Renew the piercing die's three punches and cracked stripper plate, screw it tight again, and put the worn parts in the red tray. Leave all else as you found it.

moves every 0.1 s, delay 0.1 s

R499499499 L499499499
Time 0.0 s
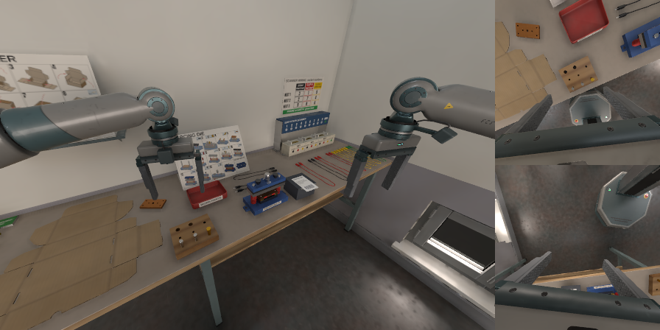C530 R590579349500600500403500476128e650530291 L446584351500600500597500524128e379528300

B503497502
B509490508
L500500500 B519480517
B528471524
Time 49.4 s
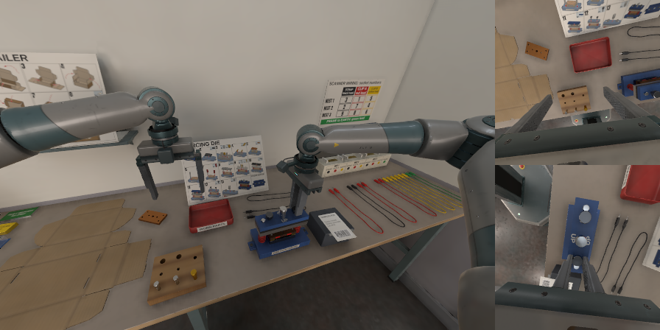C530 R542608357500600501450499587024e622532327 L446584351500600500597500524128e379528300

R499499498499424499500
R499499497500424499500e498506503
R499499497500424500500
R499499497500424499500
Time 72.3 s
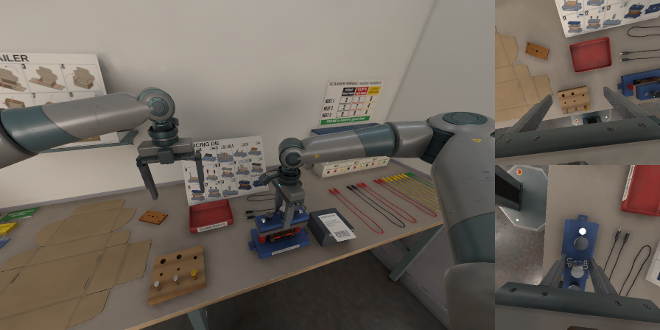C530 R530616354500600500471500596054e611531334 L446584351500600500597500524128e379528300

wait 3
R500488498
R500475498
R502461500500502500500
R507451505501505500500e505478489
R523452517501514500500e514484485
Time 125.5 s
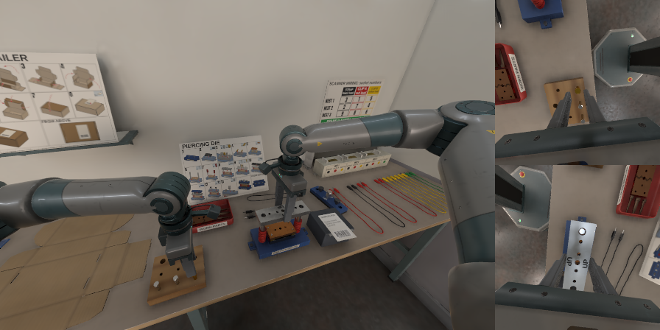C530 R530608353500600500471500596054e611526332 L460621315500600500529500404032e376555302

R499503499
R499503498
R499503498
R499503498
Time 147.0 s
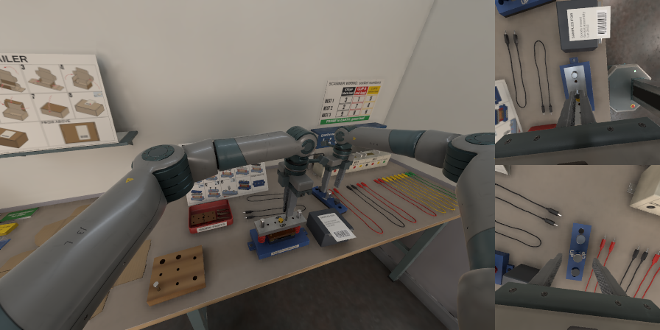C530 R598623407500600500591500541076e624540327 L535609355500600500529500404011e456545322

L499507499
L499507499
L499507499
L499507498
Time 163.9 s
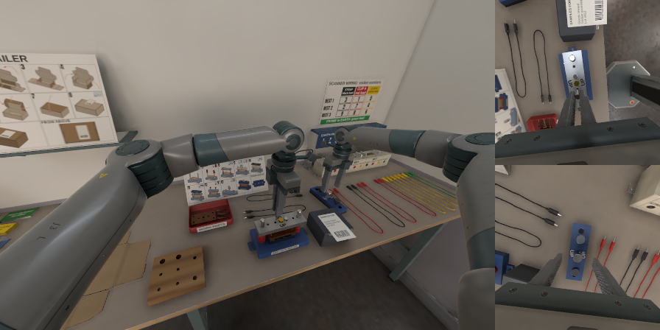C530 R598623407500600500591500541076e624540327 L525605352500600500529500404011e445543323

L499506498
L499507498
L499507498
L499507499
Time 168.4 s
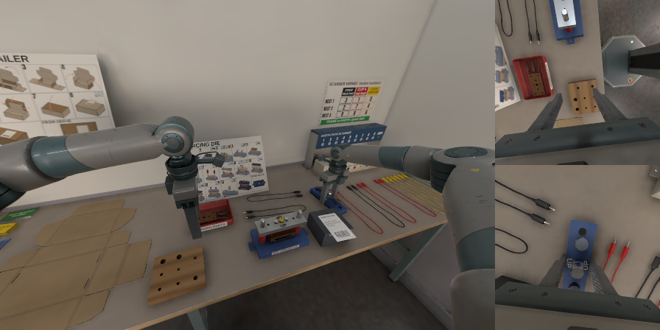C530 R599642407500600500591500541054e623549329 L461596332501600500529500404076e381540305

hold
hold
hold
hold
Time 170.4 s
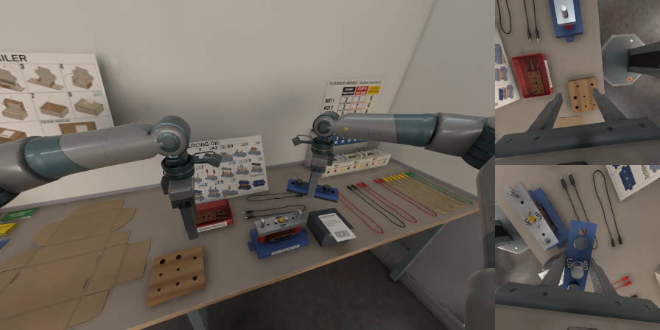C530 R557604374500600500528500596054e625529323 L461596331500600500529500404076e381539304

R439490452500464500500e474488517
R440491453500464501500e470488518
R444492456500466501500e469489518
R452494462500470500500e469491518
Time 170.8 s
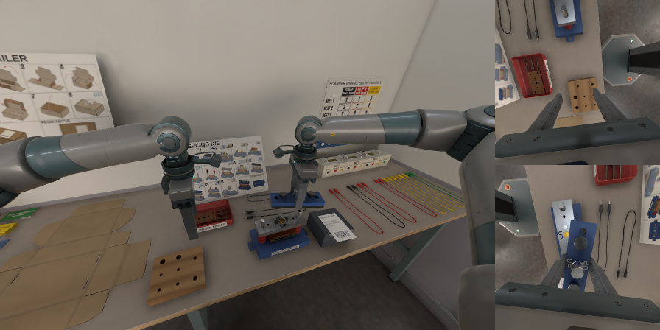C530 R539604360500600500489500599054e617526328 L461596331500600500529500404076e381539304

R465499472501479500500e476494514
R477504483e483500511
R488504491e490502507
Re494502504 L500499498
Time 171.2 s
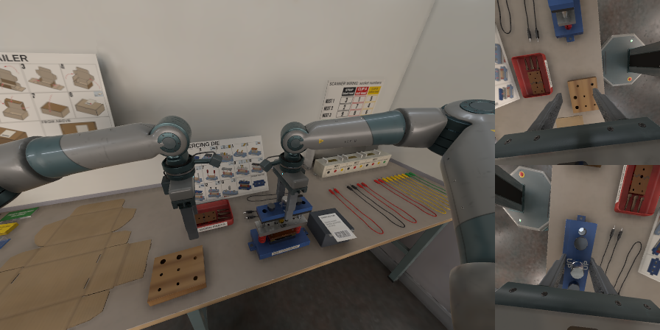C530 R530607353500600500471500596054e611525332 L461596331500600500529500404076e381539304

Re496500502
Re497498501
hold
R499492498
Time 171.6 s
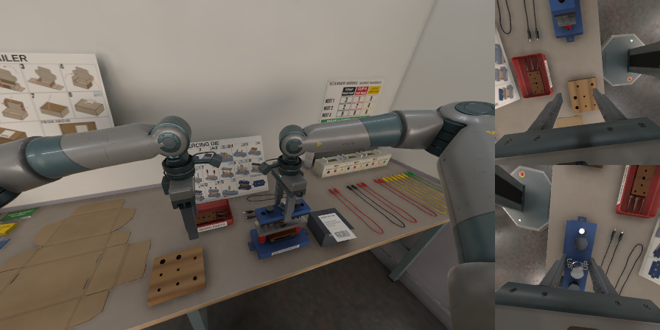C530 R530608353500600500471500596054e611526332 L461596331500600500529500404076e381539304

R499492498500500500500
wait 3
R499495498e497499501
R499497498e496501502
R500499498e496501502
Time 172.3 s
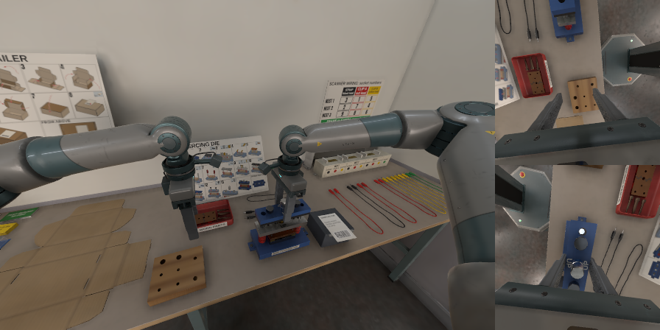C530 R530608353500600500471500596054e611526332 L461596331500600500529500404076e381540304

R500500498e497502502
R500500498e497502502
R499500498e497502502
R499500498e497502502
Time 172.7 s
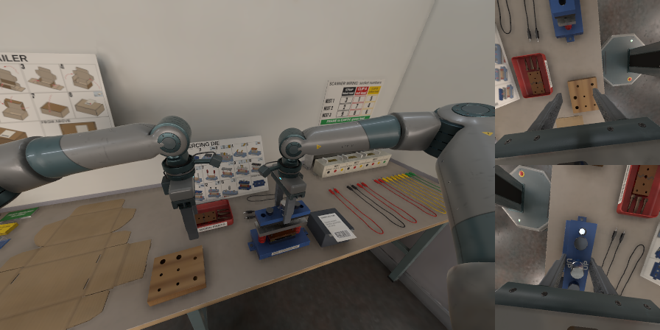C530 R530610353500600500471500596054e611527333 L461596331500600500529500404076e381539304

R499500499e497501502
R499500499e498502502
R499499499e497501502
R499499498e496504503
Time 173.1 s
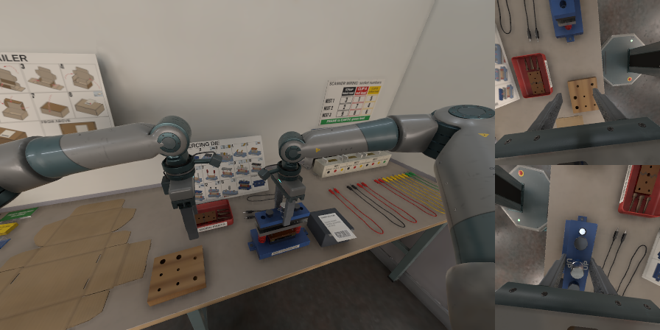C530 R530613353500600500471500596054e610528333 L461596331500600500529500404076e381539304

R499500498e497501502
R499500498e498503502
R499500498e497502502
R500500498e497503502
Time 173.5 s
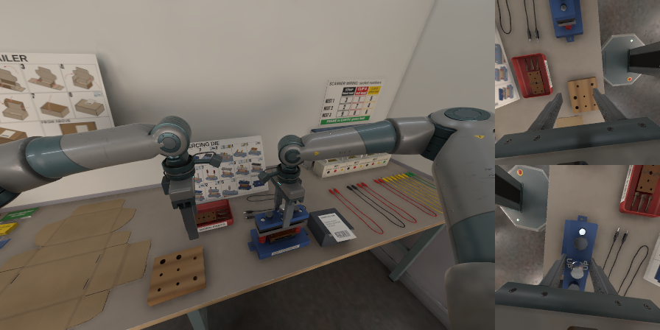C530 R530615353500600500471500596054e610530334 L461596331500600500529500404076e381540304

R500498498e496502502
Re497499501
hold
hold
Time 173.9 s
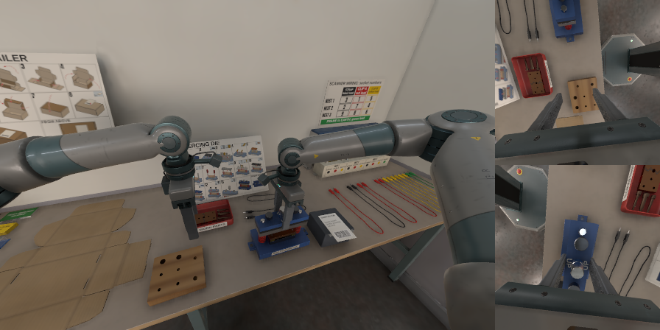C530 R530617353500600500471500596054e610530334 L461596331500600500529500404076e381539304

R499494498
hold
R499500498500500500514
hold
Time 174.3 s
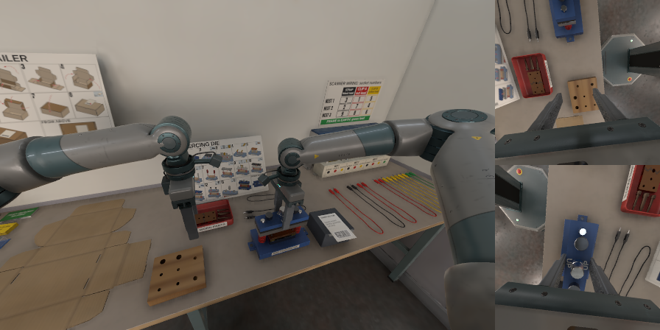C530 R529616353500600500471500596068e610530334 L461596331500600500529500404076e381540304

R500502498
hold
R500499499
R500487499
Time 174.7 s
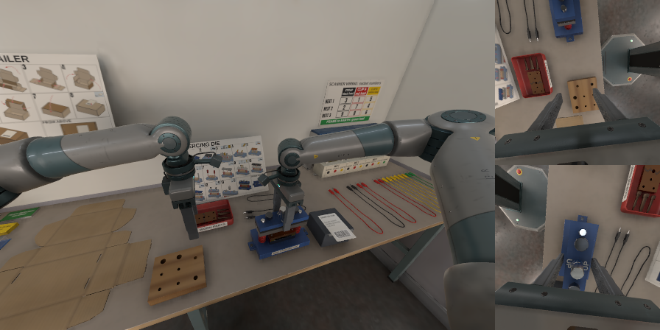C530 R530617354500600500471500596068e610530334 L461596332500600500529500404076e381540304

R499472498e498485496
R498455498
R496447497500496500468
R491457496500478500500
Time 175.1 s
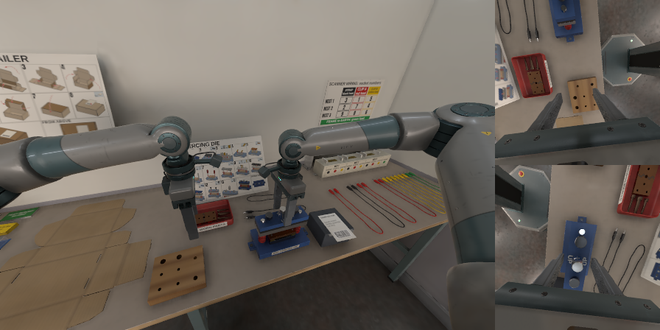C530 R529606353500600500470500595047e611525332 L461596332500600500529500404076e381540305

R486474494500457500500e488493504
R482489493500440499500e484501510
R480496493500432499500e483505512
R480498493500430500500e483507512
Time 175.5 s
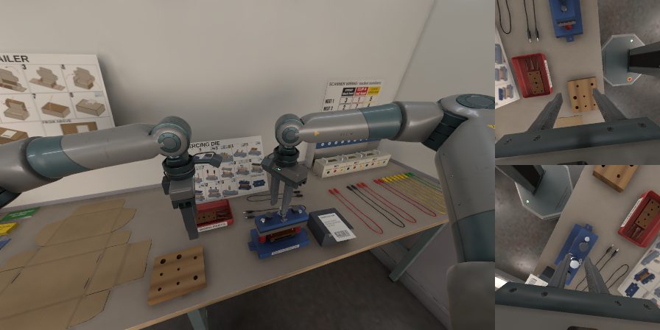C530 R524600352500600500425500566036e607523334 L461596332500600500529500404076e381540304

R481499493500429500500e483509512
R485502494500429500500e487512511
R490506496500428500500e491516510
R494509497500428500500e494516508
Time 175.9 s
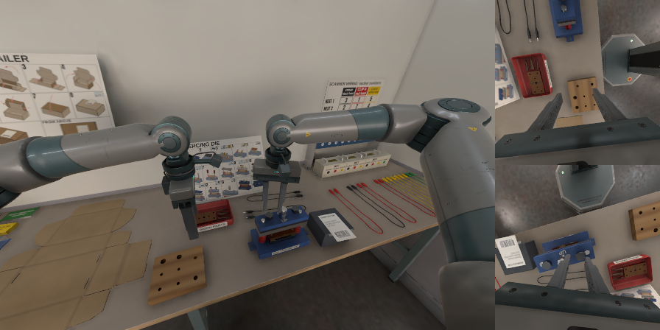C530 R519600350500600500400500493036e603526337 L461596332500600500529500404076e381540305

R497510498500428500500e496517507
R497510498500429500500e496518507 L500499499
R497510498500433500500e497517506
R498512498500451500500
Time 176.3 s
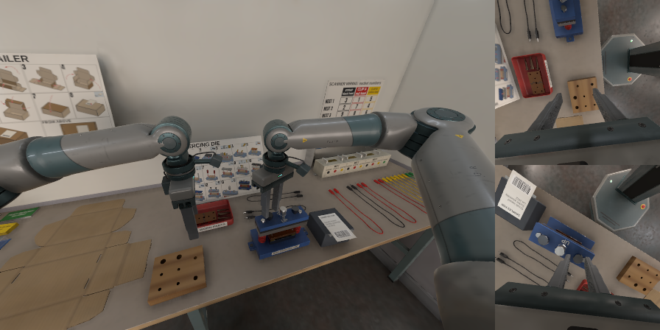C530 R518604350500600500434500425036e602531339 L461596332500600500529500404076e381540304

R498512499500472500500
R499509498
R499505499501496500464
R500502499501499500500
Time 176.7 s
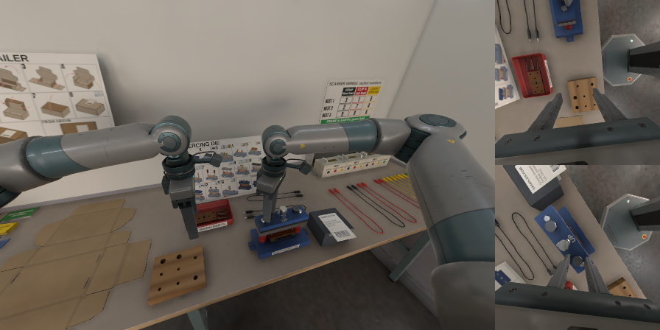C530 R518607350500600500455500411027e602534340 L461596332500600500529500404076e381539304

R500500499
hold
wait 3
R500501498500504500500
R500501498500523500500
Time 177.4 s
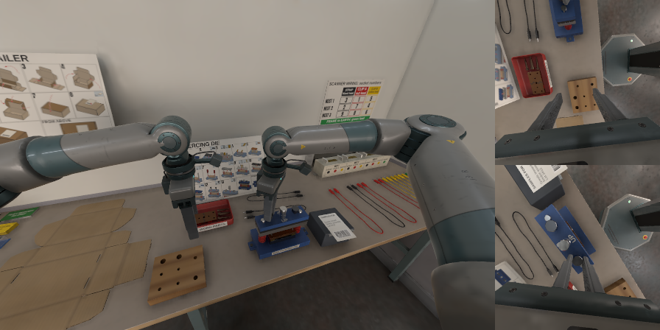C530 R518607350500600500455500411024e602534340 L461596332500600500529500404076e381539304

R500501498500546500500e498495500
R500501498500564500500
R500501498500572500500
R500501498500575500500e497491499
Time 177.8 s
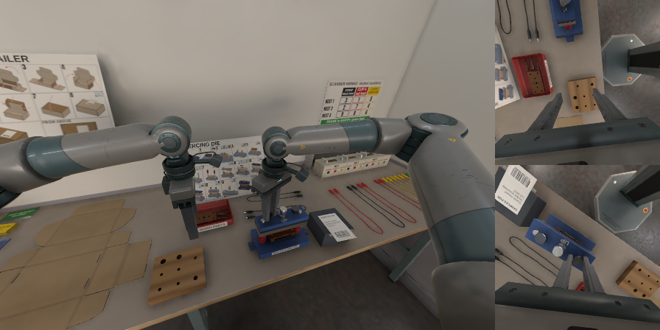C530 R518607350500600500414500450024e602532340 L461596332500600500529500404076e381540305

R500501498500576500500
R499501498500576500500e496490499
R499501498500577500500
R499501498500577500500e495490499
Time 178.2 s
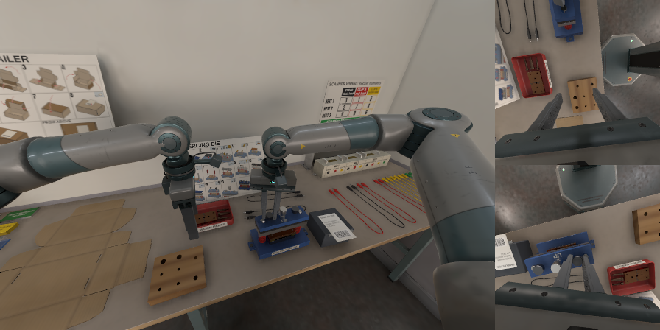C530 R518607350500600501405500530024e601529339 L461596332500600500529500404076e381540305

R499501498500577500500
R499501498500576500500e496488498
R499501498500576500500
R499501498500576500500
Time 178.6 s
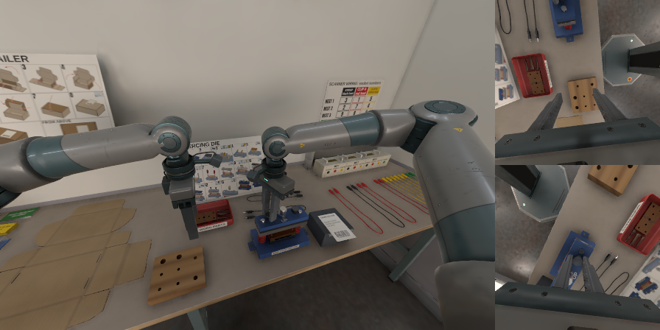C530 R518607350500600500458500591024e600525338 L461596332500600500529500404076e381540305

R499501498500577500500e496489498
R499501498500577501500
R499501498500577500500e496487497
R499501498500576500500
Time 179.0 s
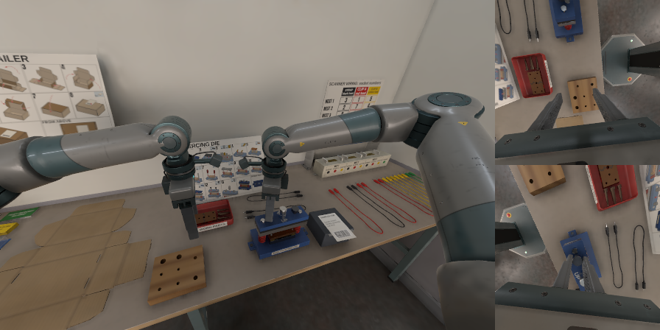C530 R518607350500600500539500592024e600521337 L461596332500600500529500404076e381540305

R499501499500576500500
R499501499501577500500e494486497
R499501499501577500500
R499501499501577500500e491484497
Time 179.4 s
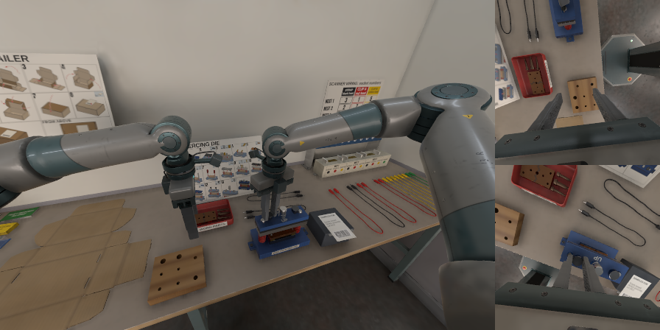C530 R518607350500600500595500533024e598517336 L461596332500600500529500404076e381540305

R499501499500576500500
R499501499500576500500e492483496
R500501499500577500500
R500501499500577500500
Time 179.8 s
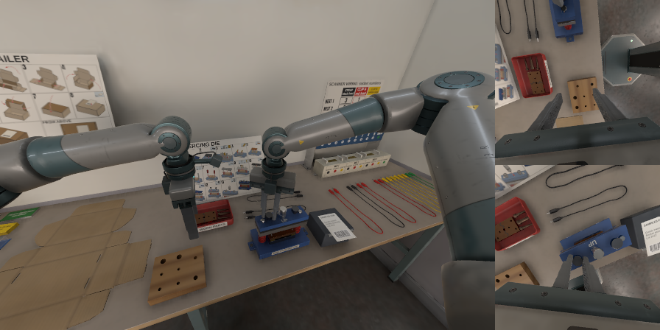C530 R518608350500600500588500452024e597512334 L461596332500600500529500404076e381540305

R500501499500573500500
R500501499500553500500
R500501499500531500500
hold
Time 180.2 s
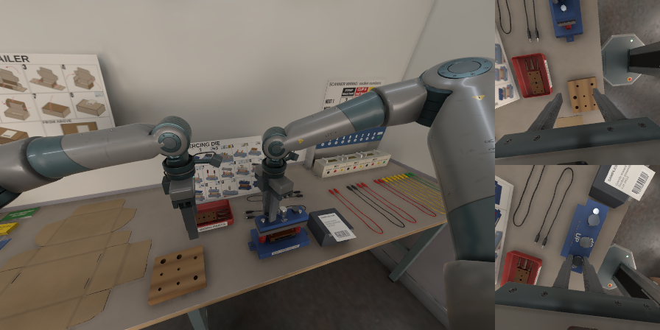C530 R518608350500600500542500409024e595508333 L461596332500600500529500404076e381540305

hold
hold
hold
R500499499500500500500
hold
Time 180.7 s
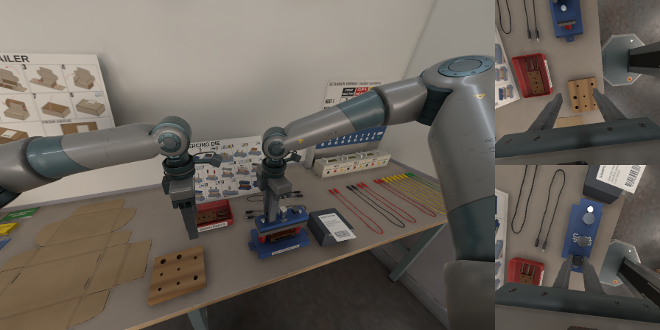C530 R518608350500600500538500408024e595508333 L461596332500600500529500404076e381540305

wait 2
R500500499500478500510
R500501499500455500500
R500501499500436500500e505517507
R499500499500429500500
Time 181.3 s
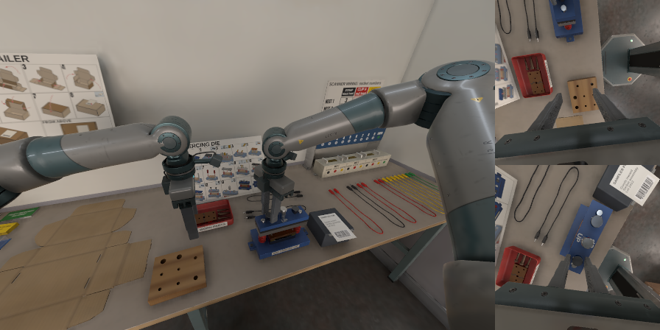C530 R518608350500600500576500435034e596511334 L461596332500600500529500404076e381540304

R500499499500427500500
R499499498500426500500
R500499498500426500500e504517506
R500499499500425500500
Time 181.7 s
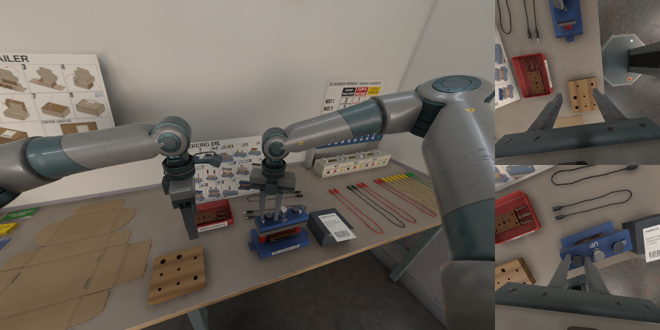C530 R518608350500600500599500511034e598516336 L461596332500600500529500404076e381540304

R500499499500425500500e503515505
R500499499500425500500
R499500499500426500500e503515505
R499499499500426500500
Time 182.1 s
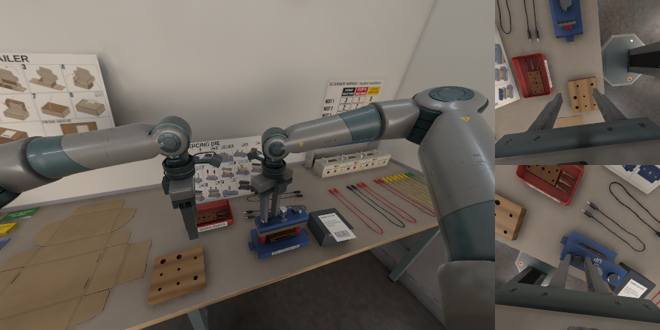C530 R518608350500600500567500574034e599521337 L461596332500600500529500404076e381540304

R500500499500426500500e502512504
R500499499500426500500
R500499499500426500500
R500499499500425500500e502513503
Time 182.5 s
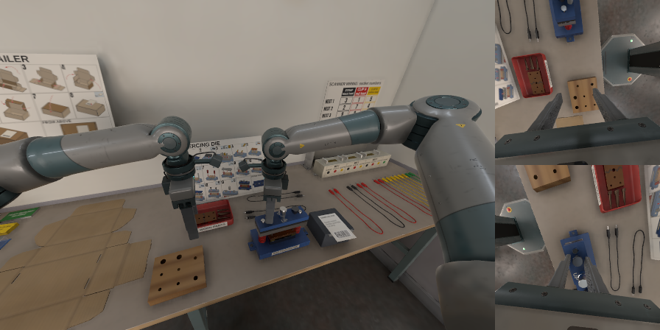C530 R518608350500600500492500600034e601525338 L461596332500600500529500404076e381540305

R500499499500425500500
R500499499500425500500e500511503
R499499499500426500500
R499499499500426500500
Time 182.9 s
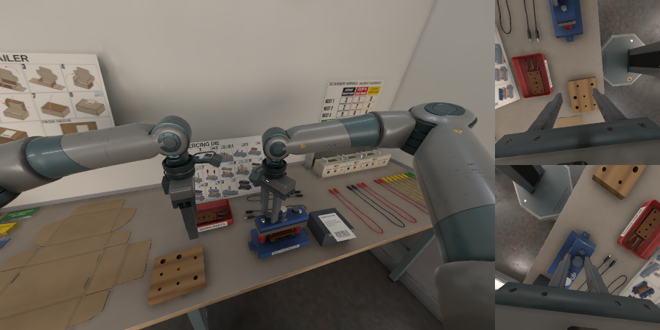C530 R518608350500600500415499553034e601528339 L461596332500600500529500404076e381540304

R500500498500426499500e499511504
R500499499500425499500
R500499499500425499500e499509503
R500499499500425500500
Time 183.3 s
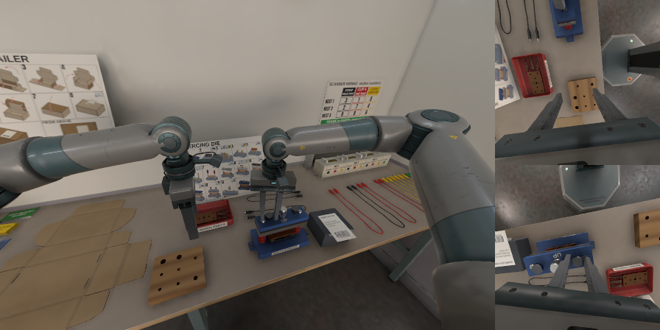C530 R518608350500600500401500484034e602532340 L461596332500600500529500404076e381540304

R500499499500426500500e500509502
R500499499500430500500
R500499499500449500500
R499499499500474500466
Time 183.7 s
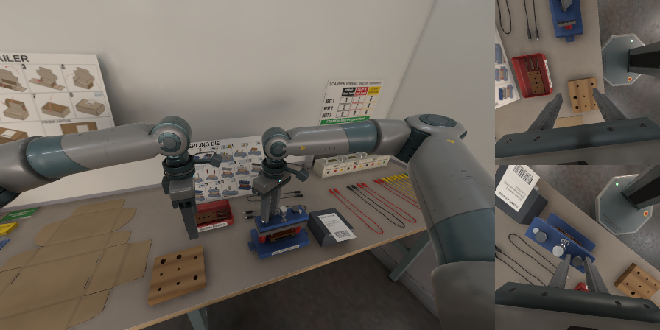C530 R518608350500600500440500420034e602534340 L461596332500600500529500404076e381540304

R499500499500511500500
R499500498500541500500e497494500
R499500498500562500500
R499500498500571500500
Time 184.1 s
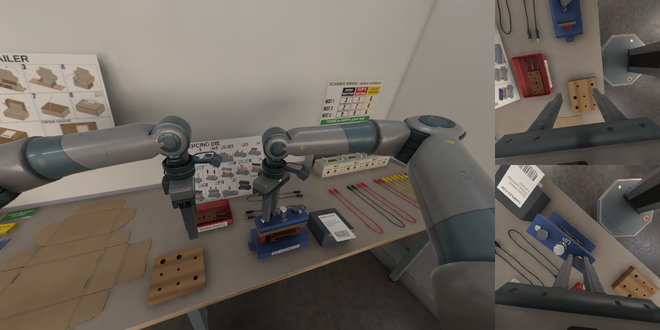C530 R518608350500600500421500439024e602533340 L461596332500600500529500404076e381540305

R500500498500575500500e496492499
R500500498500576500500
R500500498500576500500e496488498
R499500498500575500500
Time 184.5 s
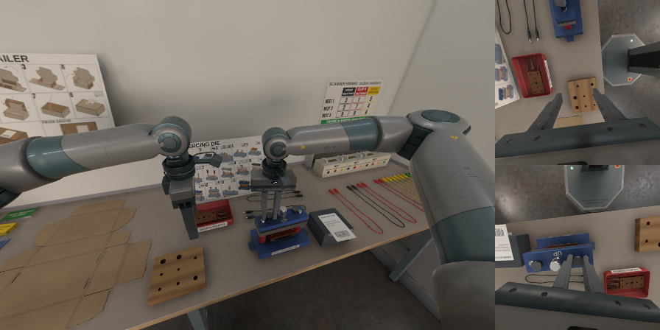C530 R518608350500600500402500517024e602530339 L461596332500600500529500404076e381540304

R499500498500575500500
R499500498500575500500e496491499
R499500498500576500500
R499500498500576500500e497488498
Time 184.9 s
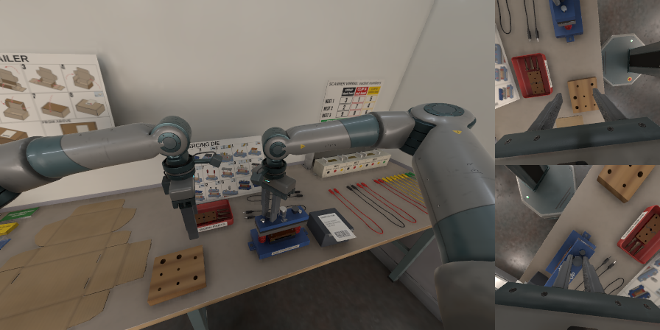C530 R518608350500600500447500584024e601527338 L461596332500600500529500404076e381540304

R499500498500576500500
R499500498500575500500
R499500498500575500500e496489498
R499500499500575500500
